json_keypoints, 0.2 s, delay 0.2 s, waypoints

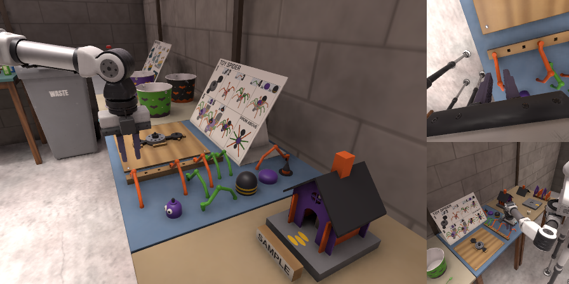R 541 104 99, 1 1 -100, 95 -31 0, 22. Base. Camera 315 -437 414, 62 64 -45, 72 -69 1
{"arm": {"points": [540.7, 103.7, 219.1, 521.4, 110.8, 99.0, 561.6, 97.9, 99.2]}, "base": [0.0, 0.0, 0.000]}

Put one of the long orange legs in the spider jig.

{"arm": {"points": [537.3, 103.6, 163.2, 518.4, 110.7, 43.0, 558.3, 97.0, 43.4]}, "base": [0.0, 0.2, 0.000]}
